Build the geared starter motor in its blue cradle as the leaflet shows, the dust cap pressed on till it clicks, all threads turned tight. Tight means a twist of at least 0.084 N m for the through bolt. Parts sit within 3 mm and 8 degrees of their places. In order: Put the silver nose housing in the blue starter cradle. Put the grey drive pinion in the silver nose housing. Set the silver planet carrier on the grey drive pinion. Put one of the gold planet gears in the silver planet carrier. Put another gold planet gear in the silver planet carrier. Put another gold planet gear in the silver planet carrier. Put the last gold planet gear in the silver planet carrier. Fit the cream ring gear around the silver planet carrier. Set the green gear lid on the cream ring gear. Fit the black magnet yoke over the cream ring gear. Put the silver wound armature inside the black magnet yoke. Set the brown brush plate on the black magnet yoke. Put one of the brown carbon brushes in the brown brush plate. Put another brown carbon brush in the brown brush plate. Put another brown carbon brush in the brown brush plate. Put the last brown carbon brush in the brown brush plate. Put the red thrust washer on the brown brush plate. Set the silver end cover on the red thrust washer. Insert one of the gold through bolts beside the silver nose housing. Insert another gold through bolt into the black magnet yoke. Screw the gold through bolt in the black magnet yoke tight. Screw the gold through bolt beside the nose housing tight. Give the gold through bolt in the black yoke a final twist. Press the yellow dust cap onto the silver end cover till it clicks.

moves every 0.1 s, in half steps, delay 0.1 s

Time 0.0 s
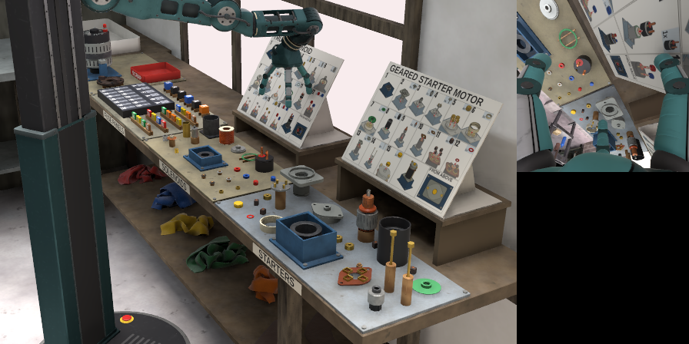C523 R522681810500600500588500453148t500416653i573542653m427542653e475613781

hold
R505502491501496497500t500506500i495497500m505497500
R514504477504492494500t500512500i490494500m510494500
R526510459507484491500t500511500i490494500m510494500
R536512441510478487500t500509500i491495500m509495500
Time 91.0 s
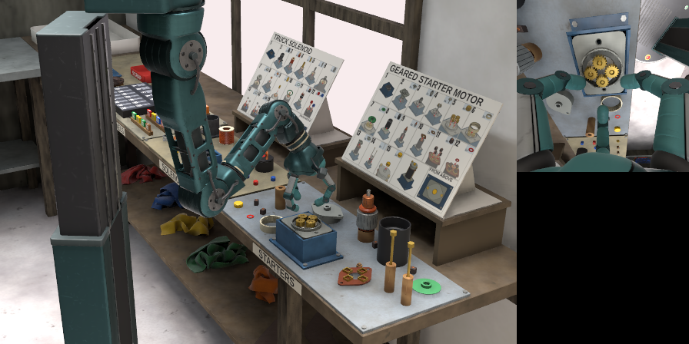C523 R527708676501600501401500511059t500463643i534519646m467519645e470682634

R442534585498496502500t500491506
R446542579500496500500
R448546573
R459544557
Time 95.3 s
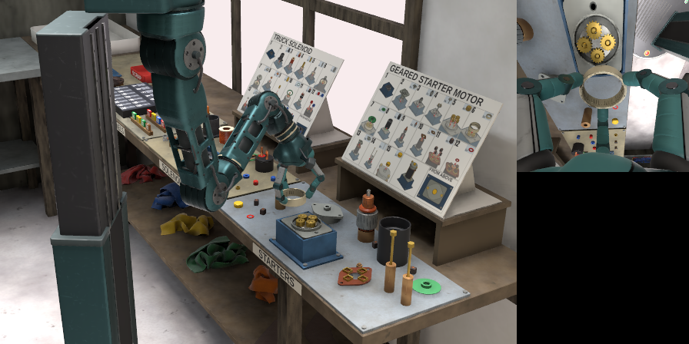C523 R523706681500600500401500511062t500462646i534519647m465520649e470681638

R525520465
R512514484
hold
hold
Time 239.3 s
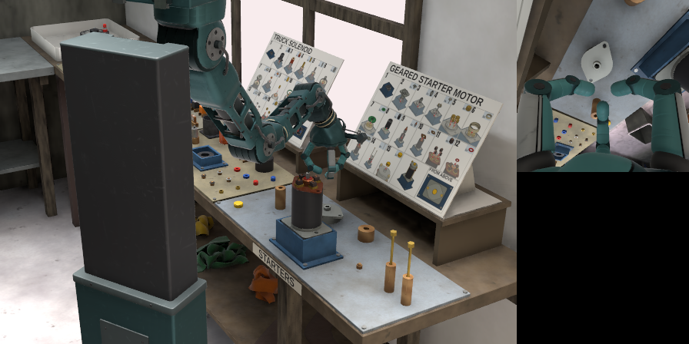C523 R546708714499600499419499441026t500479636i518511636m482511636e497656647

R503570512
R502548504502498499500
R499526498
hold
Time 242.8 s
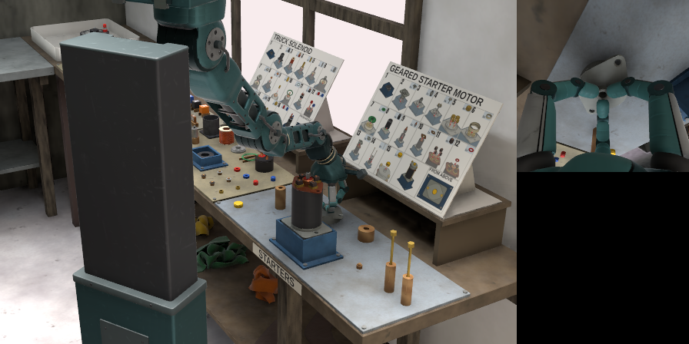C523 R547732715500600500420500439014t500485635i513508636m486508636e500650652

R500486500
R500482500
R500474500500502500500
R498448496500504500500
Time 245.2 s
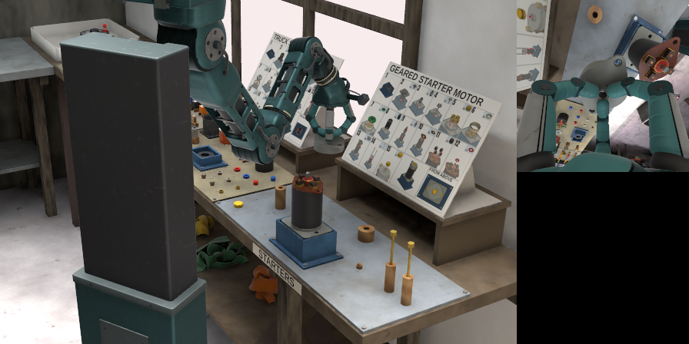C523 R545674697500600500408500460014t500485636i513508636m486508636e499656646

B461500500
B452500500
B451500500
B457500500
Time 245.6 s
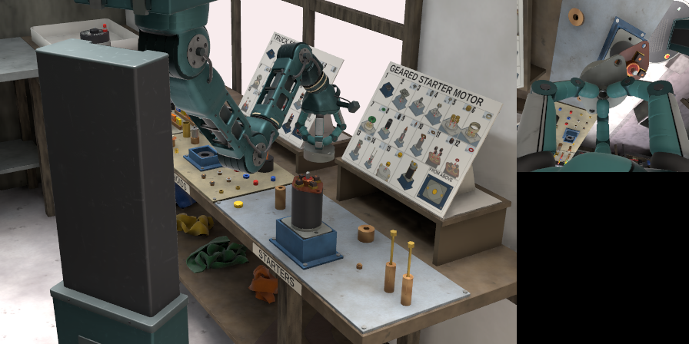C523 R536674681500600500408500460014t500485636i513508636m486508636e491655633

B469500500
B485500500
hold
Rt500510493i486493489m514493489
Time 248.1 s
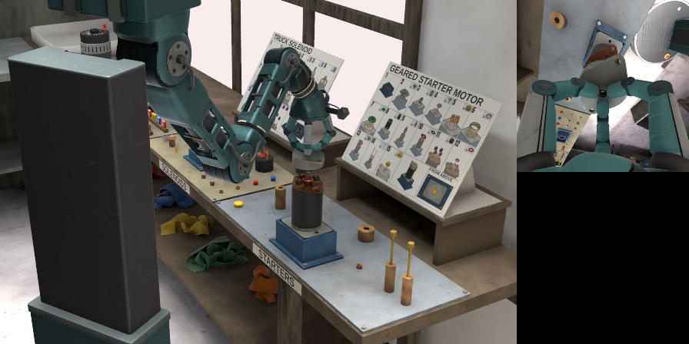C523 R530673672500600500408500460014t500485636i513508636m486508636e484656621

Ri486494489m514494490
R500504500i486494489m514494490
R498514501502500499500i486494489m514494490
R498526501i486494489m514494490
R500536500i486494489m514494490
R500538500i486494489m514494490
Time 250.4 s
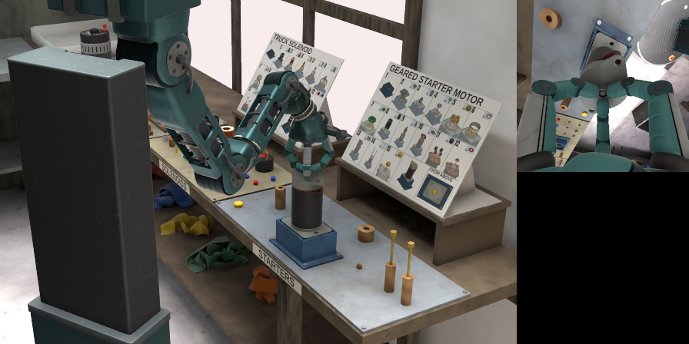C523 R530687672501600501408501460014t500485636i513508636m486508636e481660616

R500498500i501501500m499501500
Rt500498500i502501500m498501500
R500488500500502500500t500497500i503502500m498501500
R503474496500504500500t500496500i504502500m496502500
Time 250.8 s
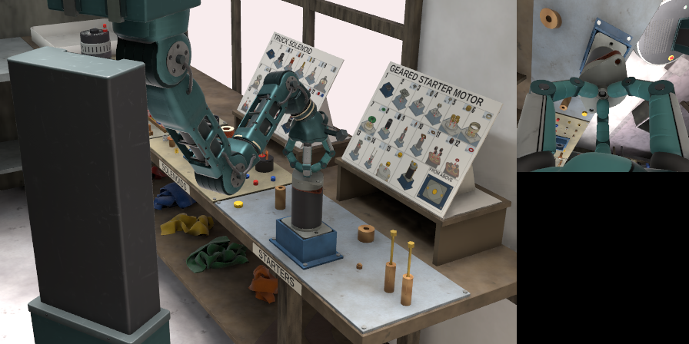C523 R530686672501600501408501461017t500483636i514508636m485509636e481660616

R517468481500514500500
R536474459500524500500t500498501
R544486448500532500500
R548496446500534500500
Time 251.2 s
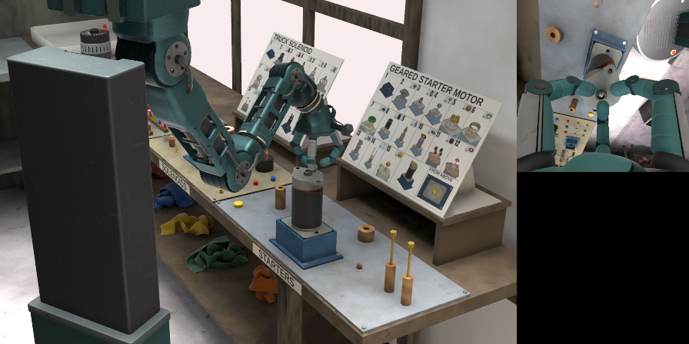C523 R535681666501600501404501473024t500480636i517510636m482510637e484659616

R545504450500534500500
R541508452500534500500
R539510455498536501500
R538510458498536501500
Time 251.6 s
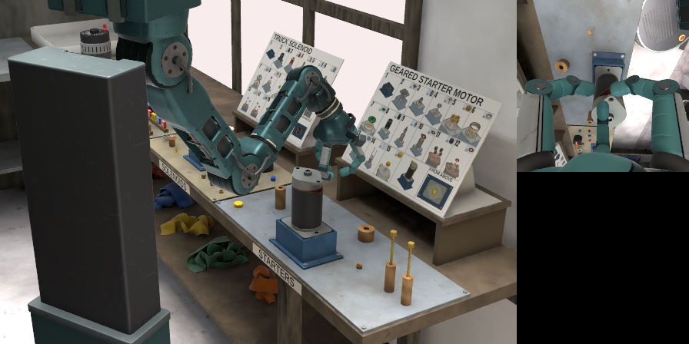C523 R545682655501600501400501500025t500479637i518510636m482510637e488659613

R536510459500534500500
R536510459500534500500
R536510459500534500500
R534510460500534500500
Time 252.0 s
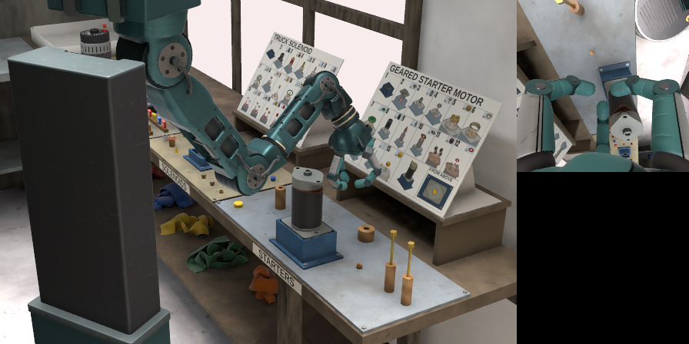C523 R553684645500600501404500526025t500479637i518510636m482511637e492658611

R534510460500534500500
R534510460498536501500
R536510459497536499500
R537512461499534498500
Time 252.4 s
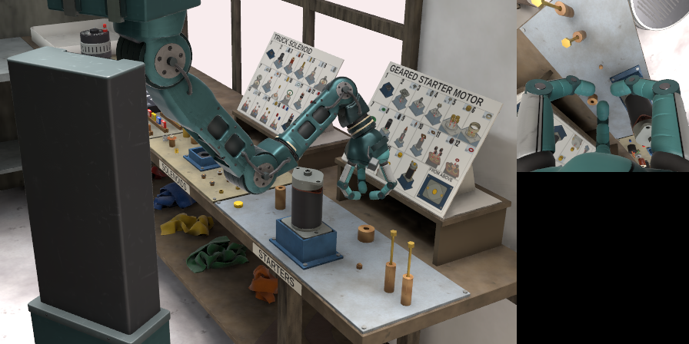C523 R560686636500600501414500551025t500479637i518510636m482511637e496656609

R538512458500534500500
R537512456500534500500
R539512455500534500500
R541512452498534501500
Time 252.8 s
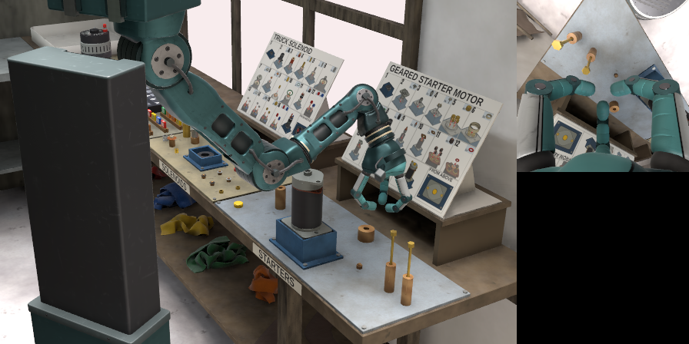C523 R569689627500600501430500572025t500479637i518510636m482511637e502653607

R545512450500534500500
R546514447500532500500
R538512453499526498500
R529508464499520498500
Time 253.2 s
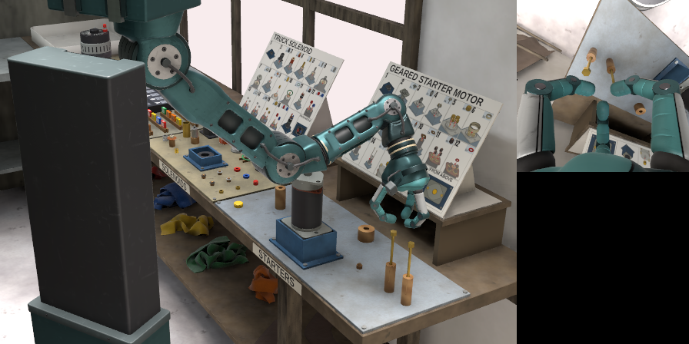C523 R579692616500600500450499587025t500479637i518510636m482511637e510648604

R519506480
R506502493500504500500
hold
hold
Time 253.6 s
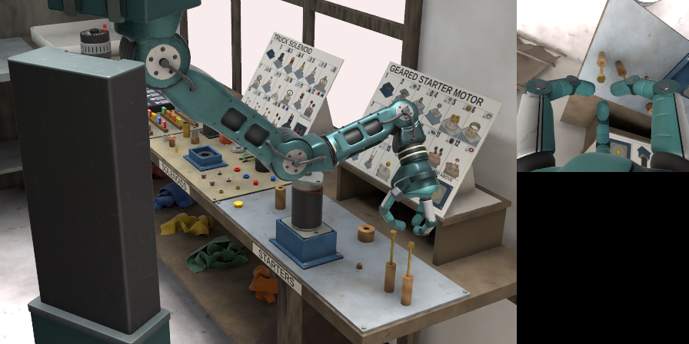C523 R582693612500600501457500590025t500479637i518510636m482511637e514645602

R500500500
hold
R502502499500498500500t500501500i499500500m501499500
R501510497500492500500
R500520496498490501500
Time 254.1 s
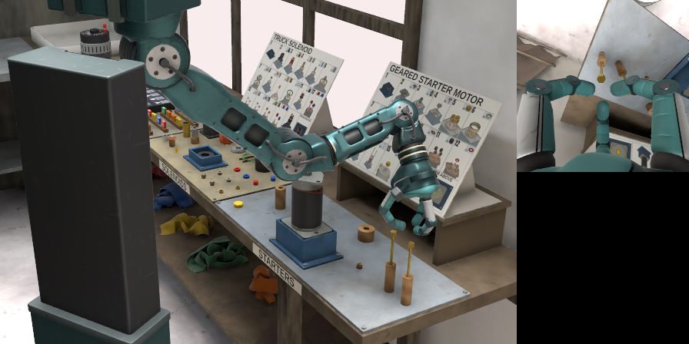C523 R582693612500600500456500590025t500480637i518510636m482510637e514645602

R500534496500492500500
R498542496500496500500
R499536498
R500522500
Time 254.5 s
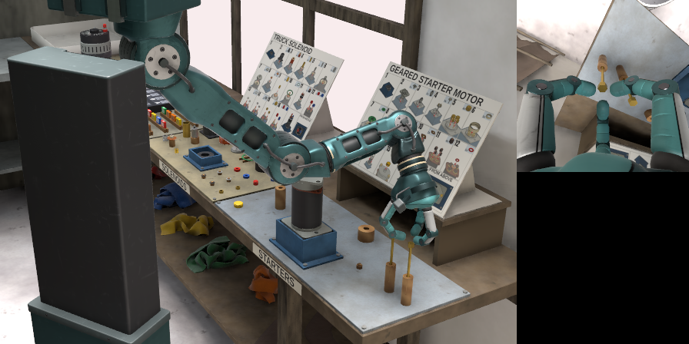C523 R582700611500600500451500587023t500480637i517510636m483510637e513647601

R500510500
hold
hold
Rt500501500i499500500m501499500
Rt500505500i496498500m504497500
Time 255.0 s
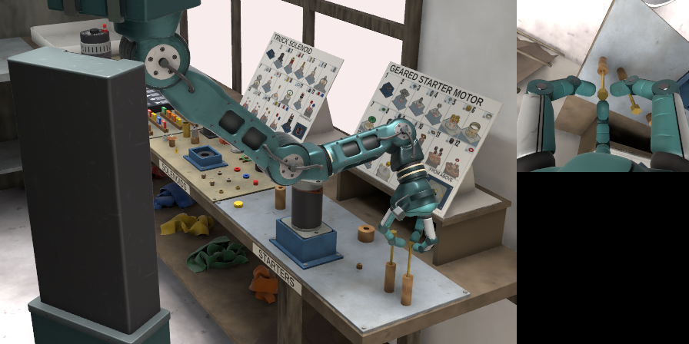C523 R582703611500600500451500587023t500480637i517510636m483510637e512647601

hold
Rt500505500i496498500m504497500
Rt500504500i496498500m505497500
Rt500504500i496498500
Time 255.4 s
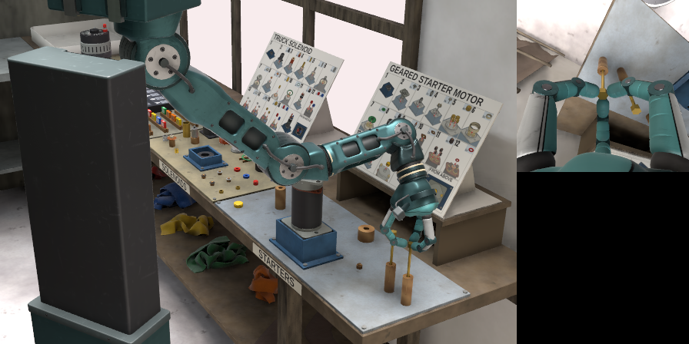C523 R582703611500600500451500587013t500486637i513508636m487507637e512647601

Rt500500499i499500500m501500500
Rt500502497i496498496m504498496
Rt500505495i492495493m508495493
Rt500507495i490494492m510494492
Ri491495494
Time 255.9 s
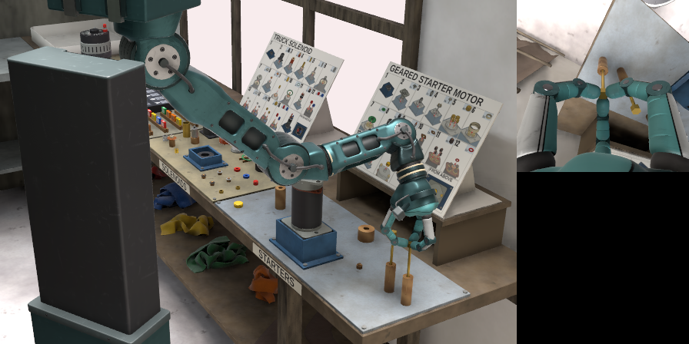C523 R582703611500600500451500587009t500487635i511507636m489506636e512647601

Rt500506497
hold
hold
R500484500
R501466502
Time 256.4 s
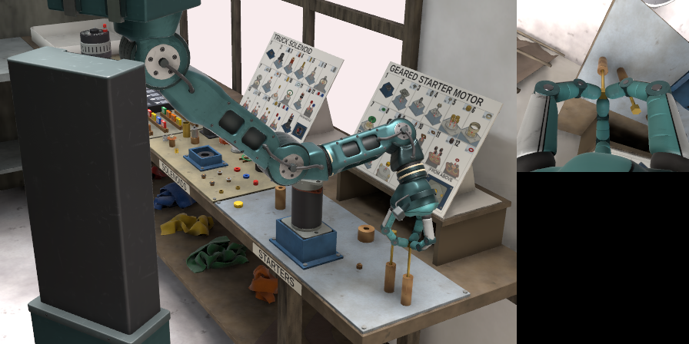C523 R582703611500600500451500587008t500488635i511506636m489506636e512647601

R501456502
R500450500
R499448498
R499450498
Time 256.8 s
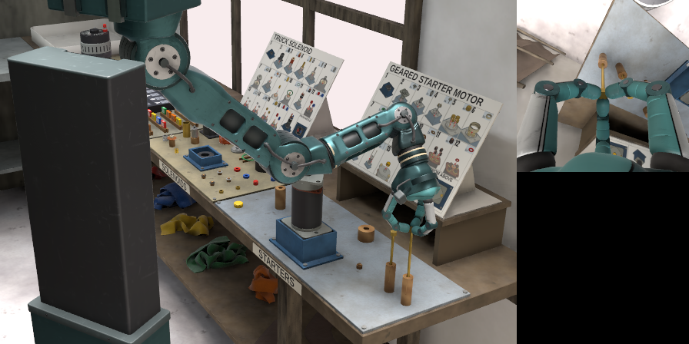C523 R582693611500600500451500587008t500488635i511506636m489506636e513646602

R500452500
R500450500
R500448500500498500500
R499442503500494500500
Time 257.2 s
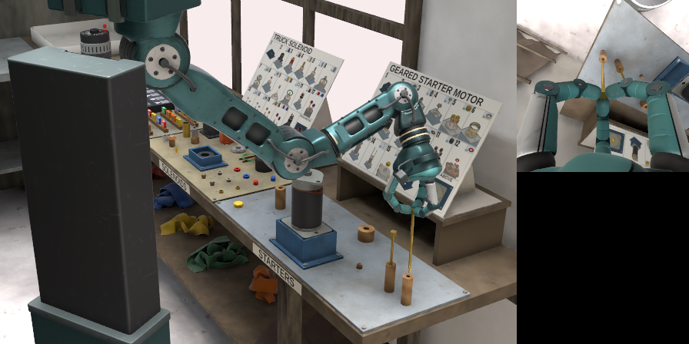C523 R582682611500600500451500587008t500488635i511506636m489506636e515644602

R497428512500484500500
R495414527500474500500
R492420544500468500500
R490432558500464500500
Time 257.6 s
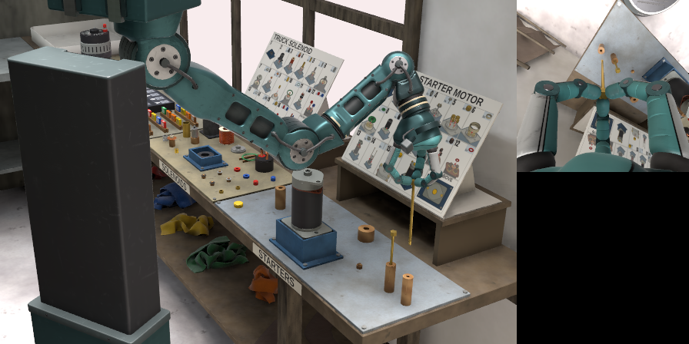C523 R581665615501600500439500579008t500488635i511506636m489506636e517640605

R488448568498464501500
R486460573500464500500
R486472573500464500500
R488480572500464500500
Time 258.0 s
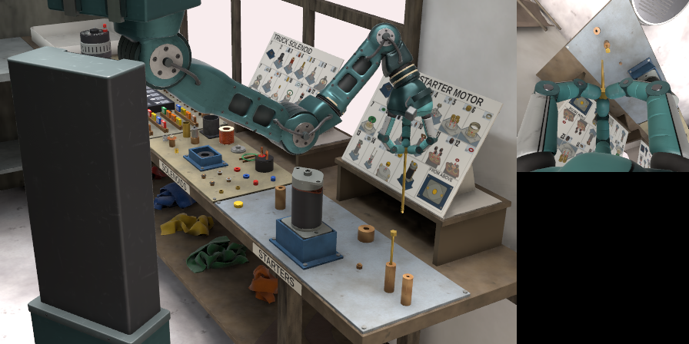C523 R578654630501600500420501559008t500488635i511506636m489506636e517635612

R484484569500464500500
R481486568500464500500
R478488566501466502500
R473488564503466501500
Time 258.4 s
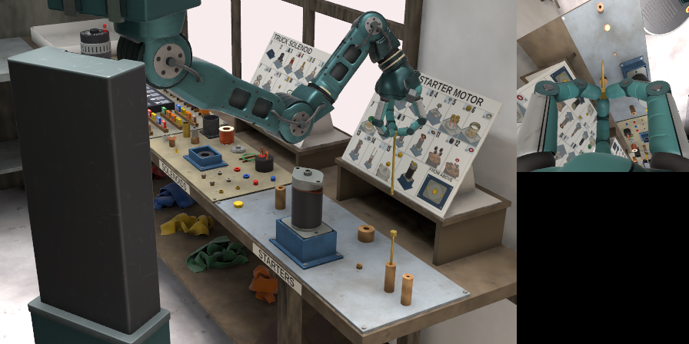C523 R575651645500600499406501535008t500488635i511506636m489506636e515632620

R467488562502464499500
R463490557500464500500
R457492554500464500500
R451492552500464500500
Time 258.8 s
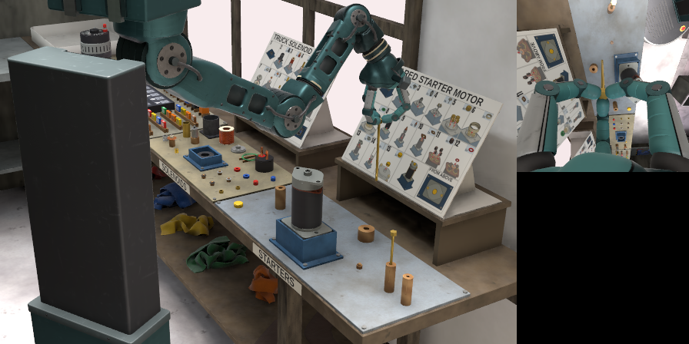C523 R567649658500600499400500509008t500488635i511506636m489506636e511632625

R445494548500466500500
R439496544501466502500
R435498540501464502500
R430498535500464500500
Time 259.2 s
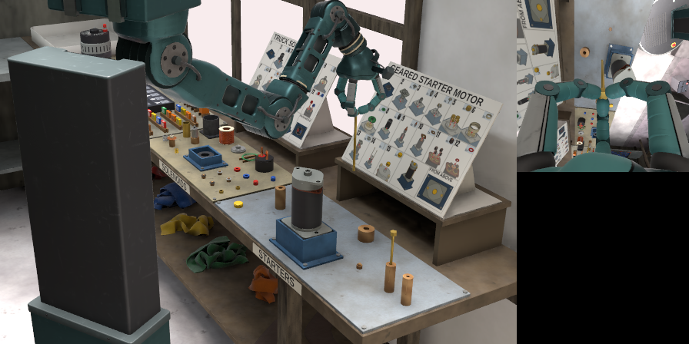C523 R555648669500600499402500482008t500488635i511506636m489506636e505634630

R423498534500464500500
R419500534501464502500
R415500536501466502500
R416500533500470500500
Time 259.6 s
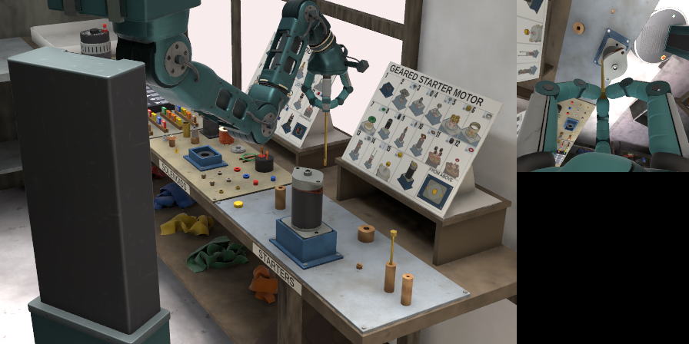C523 R538648677500600500410500456008t500488635i511506636m489506636e497638633

R433500527500478500500
R454500520501486502500
R478500510501492502500
R495500503
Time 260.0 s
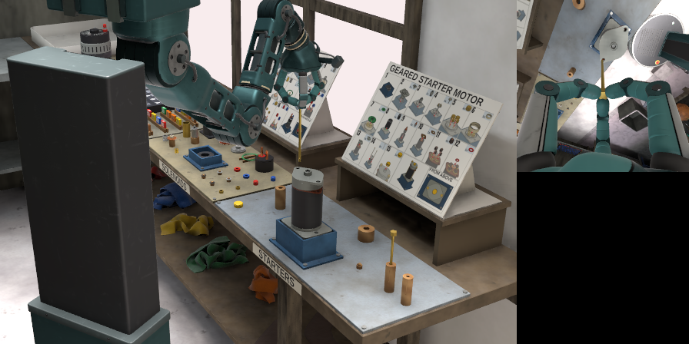C523 R525647682501600500418501442008t500488635i511506636m489506636e489641636

hold
Rt500505497i491494493
hold
hold
R502508499498500501500
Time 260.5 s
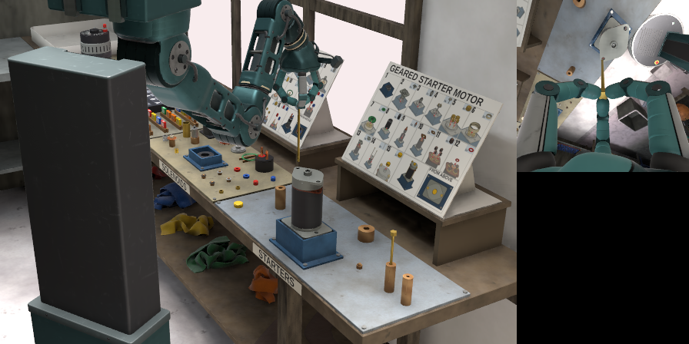C523 R524648682500600500419500442008t500488635i511506636m489506636e489641636

R502518499496502502500
R502522499
R500522500
R499526498
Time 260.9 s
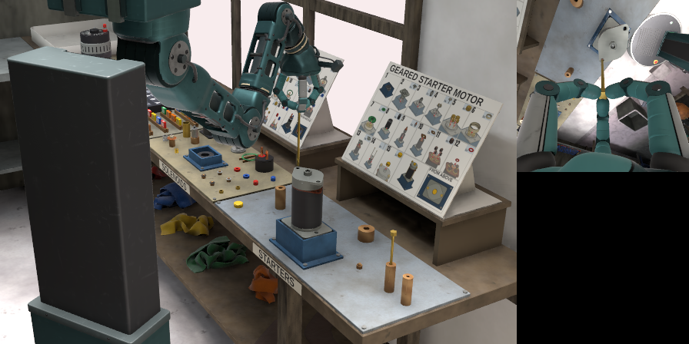C523 R525651682500600498418499443008t500488635i511506636m489506636e488642635

R500530500
R500526500
R500522500
R500526500
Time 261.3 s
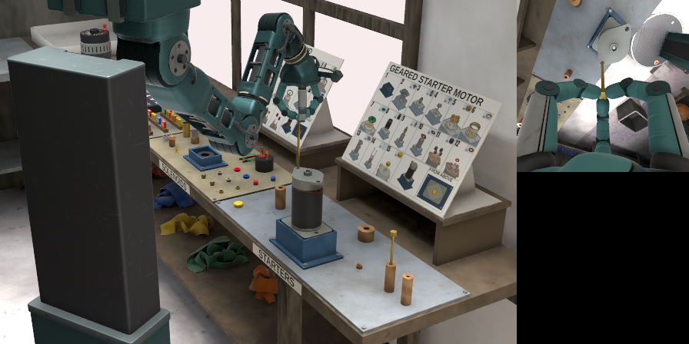C523 R525657682500600498418499443008t500488635i511506636m489506636e487645632

R500534500
R500544500
R500552500
R499556498
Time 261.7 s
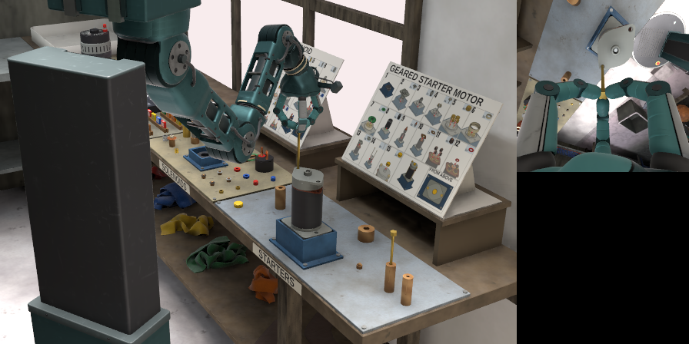C523 R525664682499600498418499443008t500488635i511506636m489506636e485649629

R499558498
R500558500
R500554500
R500546500
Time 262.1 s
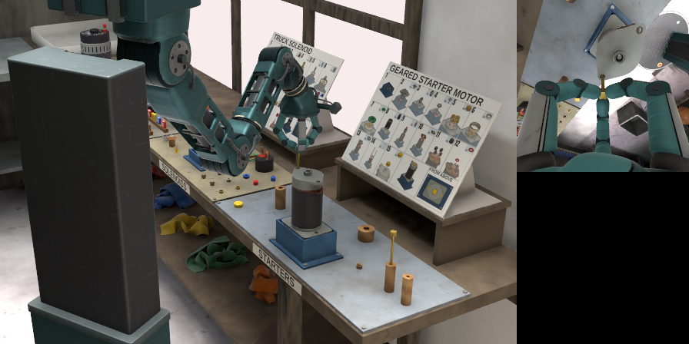C523 R525677682499600498418499443008t500488635i511506636m489506636e482654625

R500536500
R500526500
R500518500
R500510500
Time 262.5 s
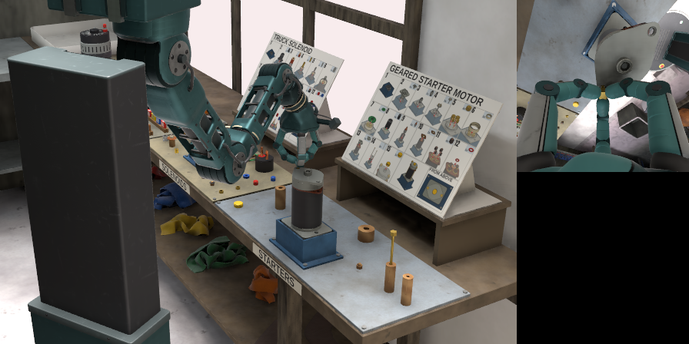C523 R525685682499600498418499443008t500488635i511506636m489506636e481657622

Rt500505498i491494493m510494492
hold
hold
R502502499500542500500t500503498i493496495m508495493
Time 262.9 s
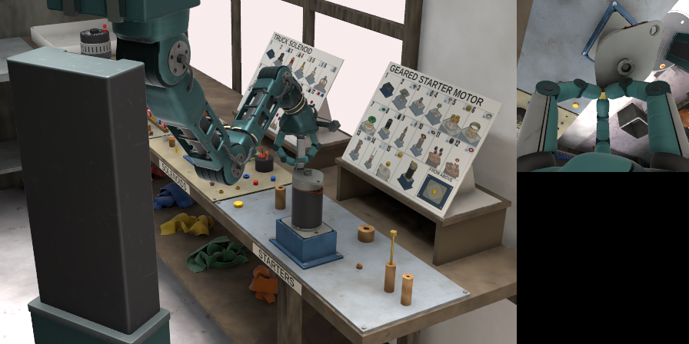C523 R524686682500600499418499443008t500488636i511506635m489506636e480657621

R500502500499584498500t500502499i495496496m507495495
R500502500499600498500t500501500i496497497m506496496
R500502500499602498500i497498498m505497496
R501500502499602498500t500501500m504497497
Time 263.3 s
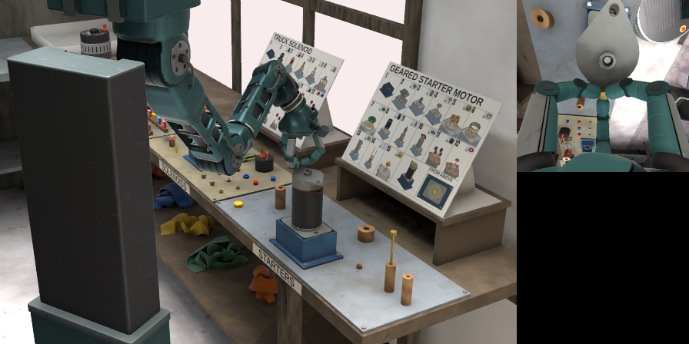C523 R524686682499600499400499499009t500488636i511506635m489506636e480654626

R503500501499594498500t500501500i498498499m504497497
R503498501499558498500i498498499m503497498
R503494501500520500500i498498499
R502490499t500500499
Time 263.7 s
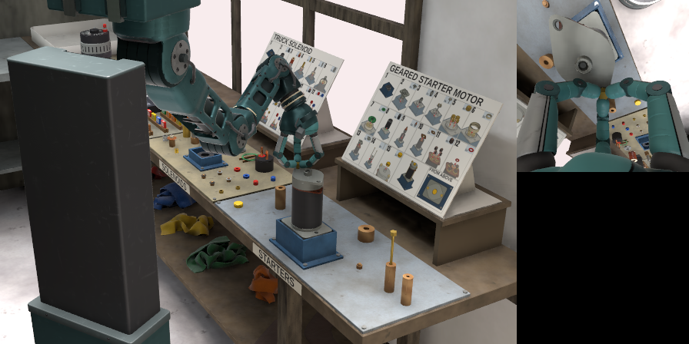C523 R524686682500600498414501552010t500487637i512507636m489506636e482646634

R502488499i498498498m503497498
R500488500t500501499i498499499m502499499
R500488500t500501499
R500490500m502499499
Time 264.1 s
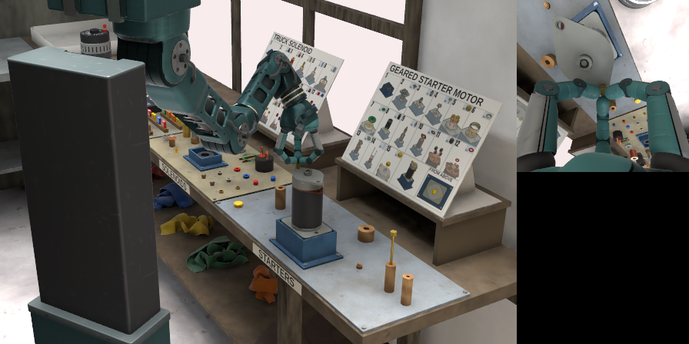C523 R525684682500600498414500552007t500488636i510506635m491505635e482645635

R500494500t500500501i501501501m499501501
Rt500504501i497498501m503498501
Ri497498501
Rt500505501
